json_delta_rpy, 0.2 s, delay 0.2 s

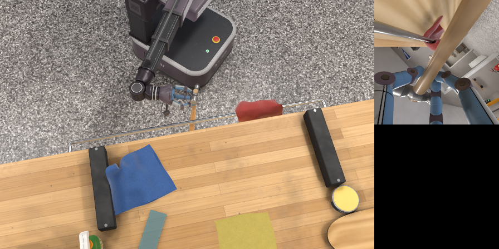R 429 -575 786, 89 46 2, -44 87 -23, 12, tips 0 -32 145, 5 1 147, -5 1 147. Camera 799 -1259 2419, -18 32 -93, 83 56 3

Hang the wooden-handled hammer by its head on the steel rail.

{"arm": {"position": {"x": 0.0, "y": -0.1, "z": -19.6}, "grip": 0.24}}
